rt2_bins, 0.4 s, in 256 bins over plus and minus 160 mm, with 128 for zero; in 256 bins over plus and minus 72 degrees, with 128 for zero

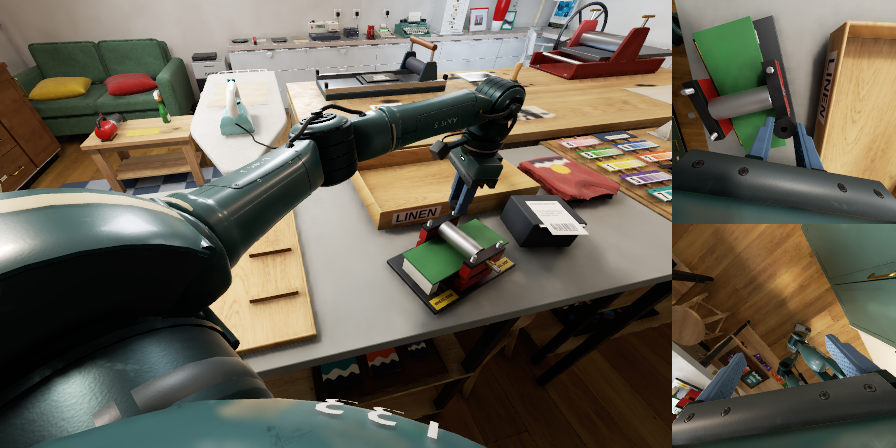R 319 -362 1093, -2 0 -100, -85 -53 2, 110. L 617 173 963, -1 1 -100, 71 70 0, 28. Base. Head 41 42. Camera 92 55 1329, 56 49 -67, 66 -75 0

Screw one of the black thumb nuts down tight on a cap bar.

0 128 128 128 128 128 128 0 128 128 119 128 128 129 232 128 128 128 128 128
